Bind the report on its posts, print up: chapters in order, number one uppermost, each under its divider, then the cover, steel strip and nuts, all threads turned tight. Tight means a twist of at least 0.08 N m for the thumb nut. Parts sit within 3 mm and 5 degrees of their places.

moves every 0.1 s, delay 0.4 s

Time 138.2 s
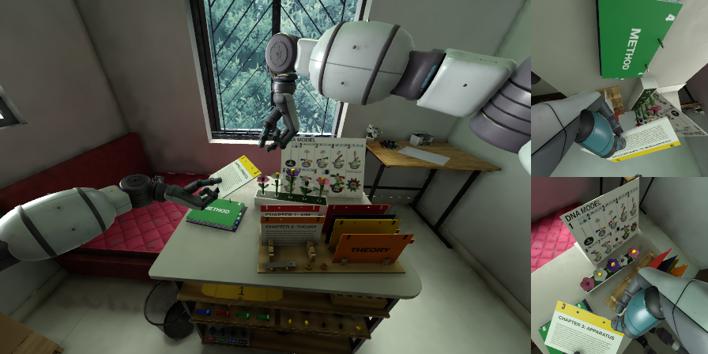C532 R501555386442581490578558523001t522543654i524573655m509555589e600511315 L458590382585465538456412518000t521450653i525432654m509444578e347574267 E500532

R499504499509482491500e504494496 L489507491491484510500
R500506499507482492500 L491507491491485510500
R501505499507482492500 L491507491491485510500
R501507499506480492500 L490508492490484510500
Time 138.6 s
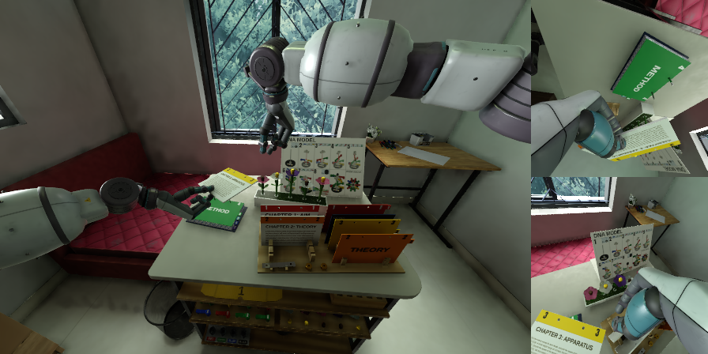C532 R502558386463593495576533557000t521543653i524573655m509555593e600507313 L451595377575488565467408521000t521450653i525432654m509444578e338558257 E500532

R501507499504478493500 L490508492490483510500
R501507499504475492500e512501495 L489511492490483511500e504501510
R501508498505472491500e513501494 L489514492490483512500
R501511498505472491500e513505495 L492520493492486509500
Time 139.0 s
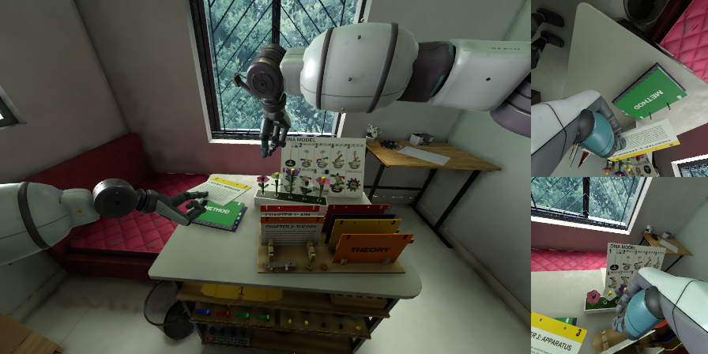C532 R502561385477597497559516579000t521543653i524573655m508555593e602505312 L446599374558507581475407526000t521450653i525432654m509444578e336548254 E500532

R501516498504475492500e513508496 L495525496495490506500
R501525499503481494500e509512499 L497529499497495503500
R500533500502488497500e507515501 L499528500
R500541500500495499500e504520504 L499522500
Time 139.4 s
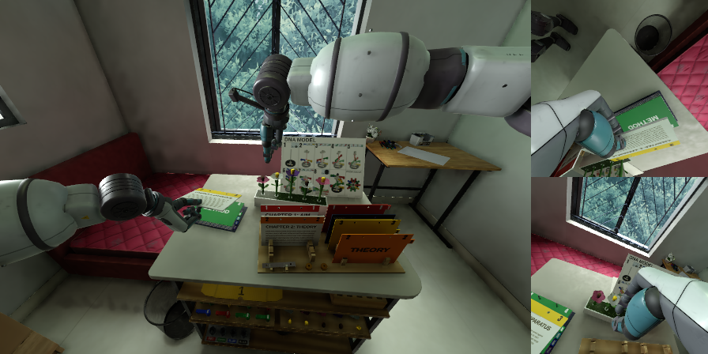C532 R503565385492600497525505597000t521543653i524573655m508555593e606506310 L441605370535526590482407534000t521450653i525432654m509444578e337548257 E500532

R500540500e502521505 L500513500
R500533499500500500500e501516504 L500506499
R500521499e501509502
R500509500
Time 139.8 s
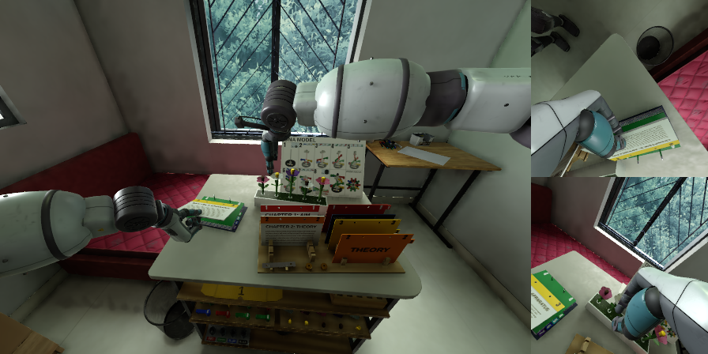C532 R504577384500600500501500600000t521543653i524573655m509555593e610511309 L439617370528531591484408536000t521450653i525432654m509444578e339551261 E500532

R500503500
L500500500t505478492
hold
hold
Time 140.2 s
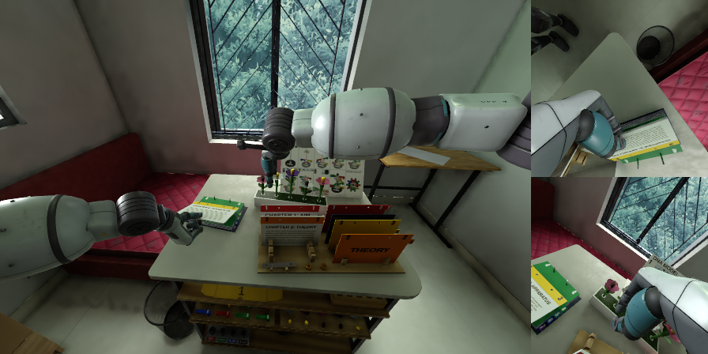C532 R504589384500600500500500600000t521543653i524573655m508555593e610518311 L439620370528531591484408536000t521450653i525432654m509444578e339552261 E500532

hold
hold
R508500496 L501496505502500500500
R519501492501502500500 L502492510504501501500
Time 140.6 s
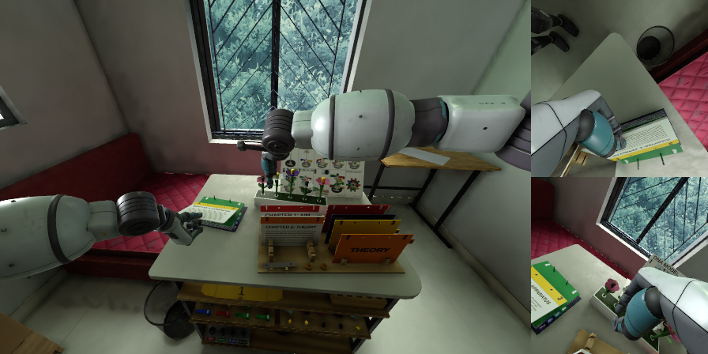C532 R504589384500600500500500600000t521543653i524573655m508555593e610518311 L439620370528531591484408536000t521450653i525432654m509444578e339552261 E500532

R533501486502504500500e530500482 L504489516505501501500
R545501481502504500500e538501475 L505489521505501500500
R552501478501505500500e544503469 L506494523
R554502477501506500500e544505466 L506501521
R554503476501506500500e542503463 L503506514501500501500
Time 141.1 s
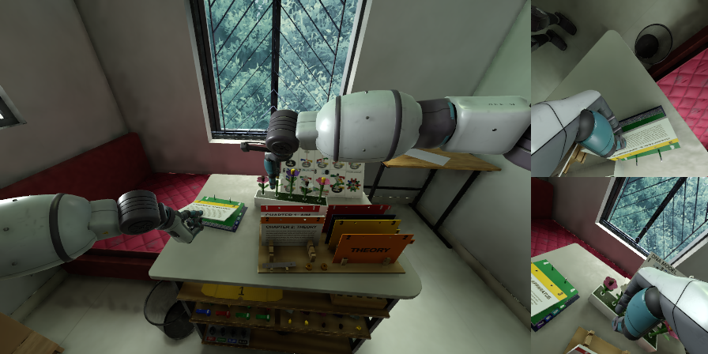C532 R508590382500600501502499600000t521543653i524573655m508555593e614519309 L440618372528528592484407534000t521450653i525432654m509444578e340552262 E500532

R554503476501505499500 L501509507
R554502476502505499500 L500509502
R554501476502506499500e539510455 L500509500
R554502476501506499500e536509453 L501510500
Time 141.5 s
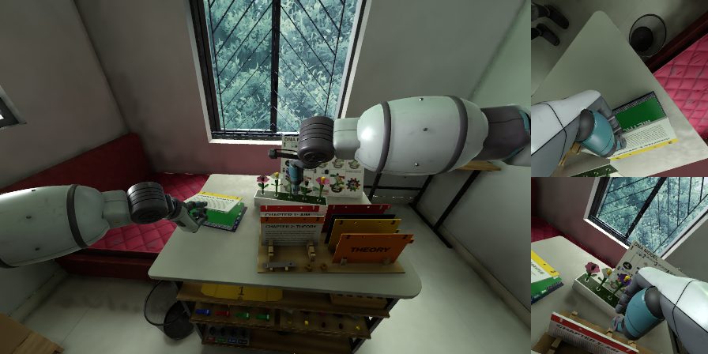C532 R529590373500600504509496599000t521543653i524573655m509555593e631519296 L442615381529525592485406530000t521450653i525432654m509444578e343552268 E500532

R554503476501506499500e533512451 L501509500
R552504477501506499500e531515450 L500507500
R548504479501505499500e527514451 L500504500
R538507483501504499500e518512462
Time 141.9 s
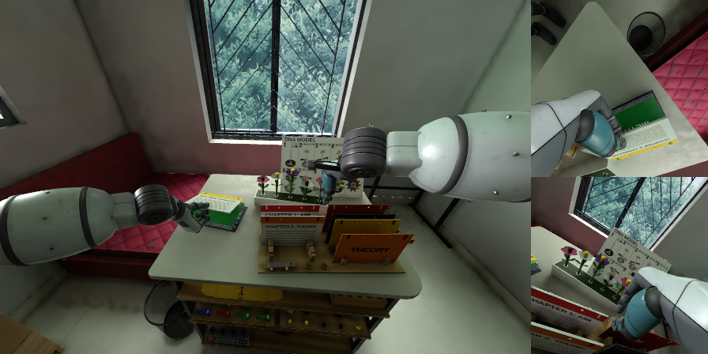C532 R553591363501600507517493598000t521543653i524573655m508555593e649524277 L442620383529524593486406529000t521450653i525432654m509444578e344554270 E500532

R526511489e511512475
R512510495500501500500e505505487
R504508499500501500500e501500497
R500504500e500502501
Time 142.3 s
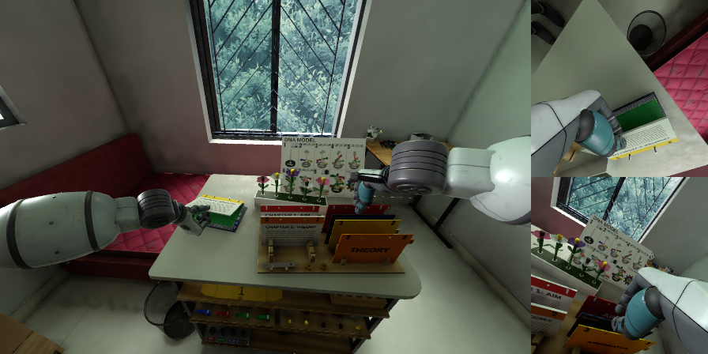C532 R575592353502600510525490596000t521543653i524573655m509555593e663530255 L442623383529524593486405529000t522450653i525432654m509444578e344555270 E500532

hold
R500501500 L500500500
hold
hold
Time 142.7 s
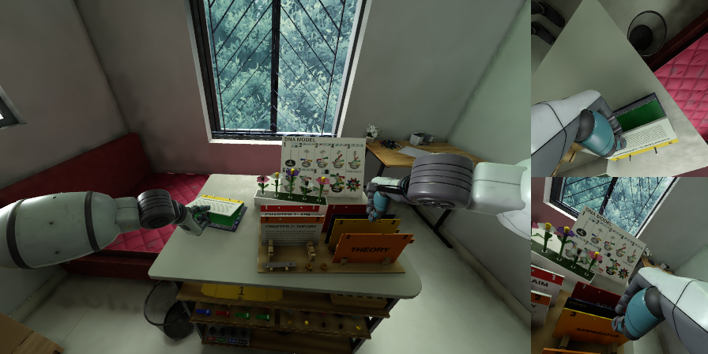C532 R583596350502599510528489595000t521543653i524573655m509555593e666532248 L443623383529525593486406530000t522450653i525432654m509444578e344555270 E500532

hold
R494500500 L500503500
R488500500 L500506500
R480500500 L500508500
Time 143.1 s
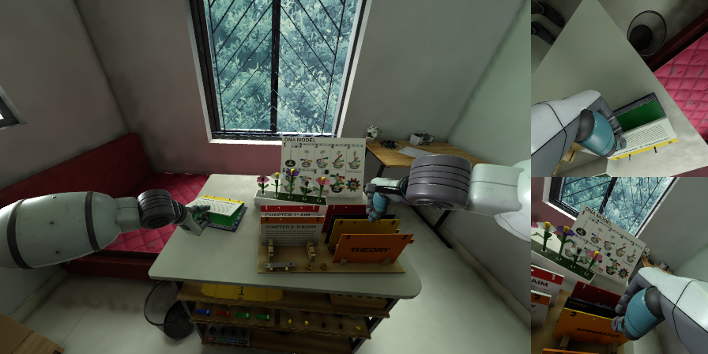C532 R583597350503599510528489595000t521543653i524573655m508555593e666533248 L443623383529524593486405529000t522450653i525432654m509444578e345555270 E500532

R473500500 L500508500
R468500500e487490529 L500505500
R468501500e485490530 L500503501
R474505501e486494526
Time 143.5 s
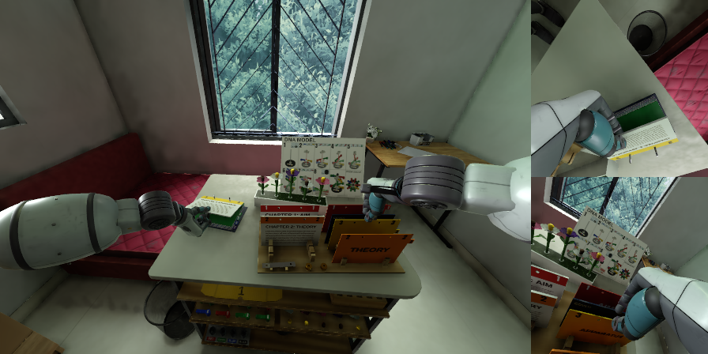C532 R579597350503599510528489595000t521543653i524573655m508555593e665533251 L442625383529524593486406529000t522450653i525432654m509444578e345556271 E500532

R482510500e491499518
R490511501500499500500
R496513500
R500511500
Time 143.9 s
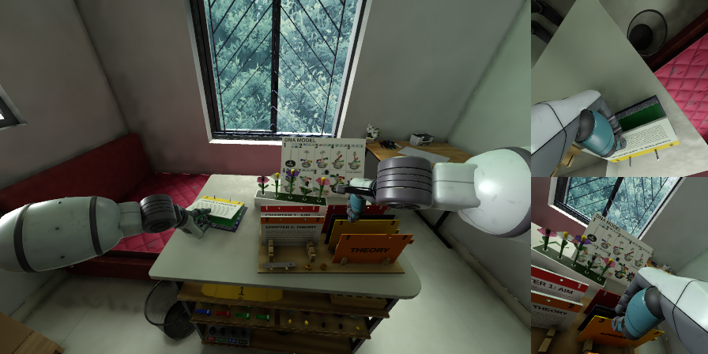C532 R566597350503599510528489595000t521543653i524573655m508555593e659529263 L443627383529524593486405529000t522450653i525432654m509444578e345557271 E500532

R500507500t500501500i500499500 Lt503483494i502515494
Rt500504500i500496500 Lt501494498i501505498
Lt500501500i501500500
Rt500504500i500496500 Li501500500
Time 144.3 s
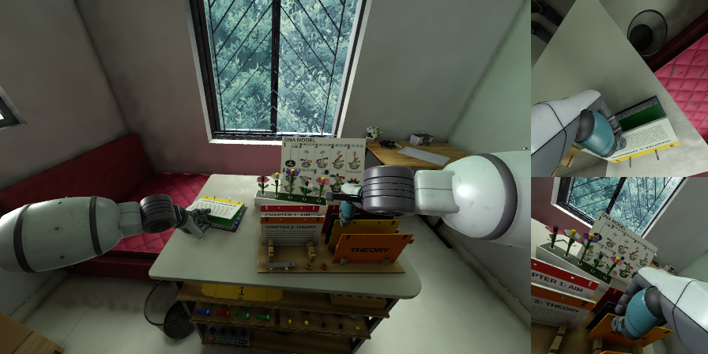C532 R562602350503599510527490596000t521543653i524572655m508555593e656530269 L443627383529524593486405529000t521450653i525432654m509444578e345557271 E500532

Rt500504500i501496500 Li499500500
Rt500500499i500499500 Lt500501500i499499500
Rt501504498i501496498m500500498 Lt500503500i499498500
Rt501508497i501492496m500499496 Lt501505500i500496499
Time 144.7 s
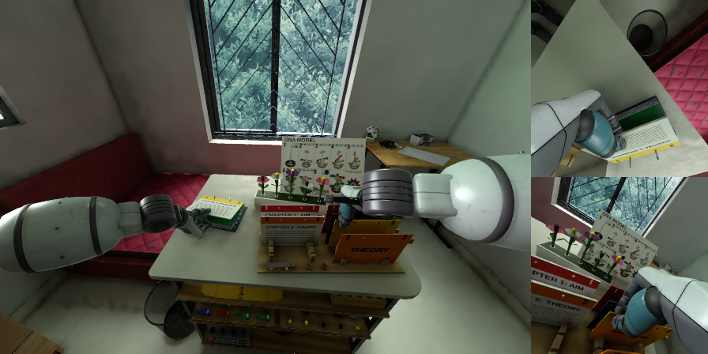C532 R562603350503599510527489596000t521546653i525568655m508555593e656531269 L443627383529524593486405529000t521451653i525431655m509444578e345557271 E500532

Rt501510497i502491496 Lt501503500i500496499
Ri501492497m500500496
Rm500500496
R500496500m500500496 L499500498498500500500
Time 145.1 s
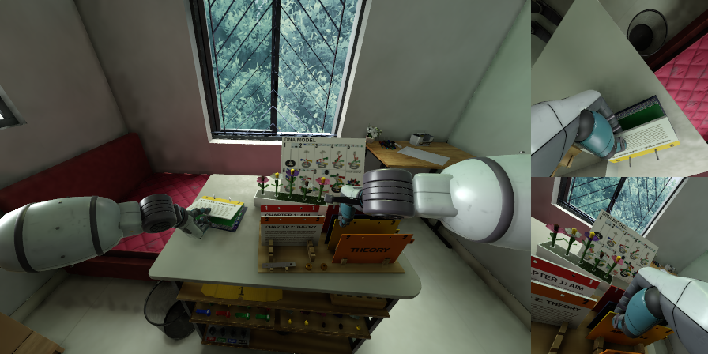C532 R562603350503599510527490596000t522547652i525566654m509555592e656531268 L443627383529524593486405529000t521454653i524428655m509444578e345557271 E500532

R500490500t501509497i501491497m500500496 L499501496496500501500
R500480500m500500496 L499500493494500502500i500501500
R500469500t502510497i502490496m500500496e501485495 L498500491491500502500
R500457500m500500496 L497500490490500502500i500502500
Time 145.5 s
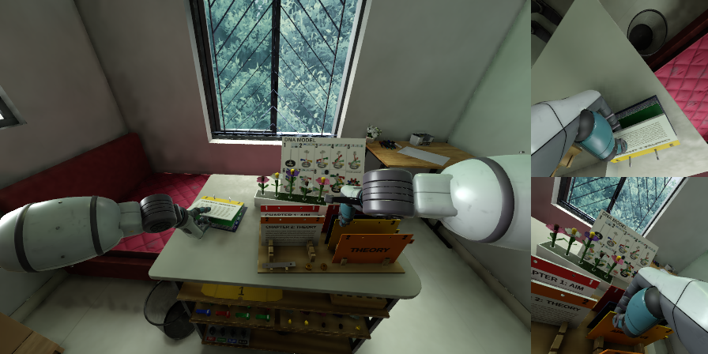C532 R562603350503599510527490596000t521549652i525565654m509554586e656531268 L443627383529525593486406530001t522456653i524425654m509444578e345557271 E500532

R500449500t502511497i502489496m500501497 L497501490490500503500t500505500i500499500m500500502
R500444500t502512496i502488496e500481494 L498500492491500503500i499497500m500504505
R500442500m500501499e498477495 L499499494493500502500i499496500m500501507
R499442501e496476497 L499492497496499501500t500502500i500498501m500500510
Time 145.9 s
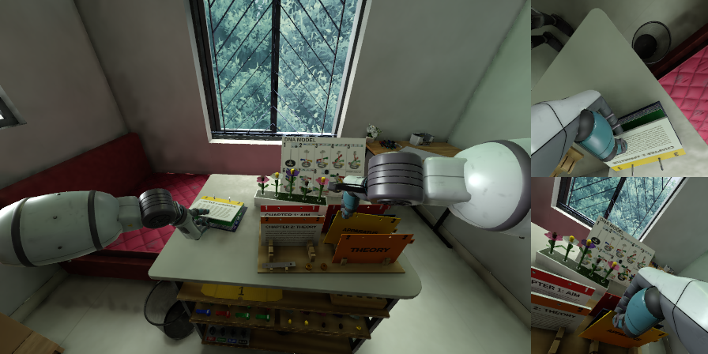C532 R562593350503599510527489596000t521549652i525565654m509554581e657527267 L442627380528535589488409540001t522456653i524425654m509444578e345555271 E500532

R497444502499502501500e493477501 L499482499498500500500i500501501m500499507
R490455508497506503500e486476512 L500473501501502498500m500500506e496489495
R482469516495510505500 L501469501503505495500e493490489
R472485525492515507500 L503473503507510490500e489494481
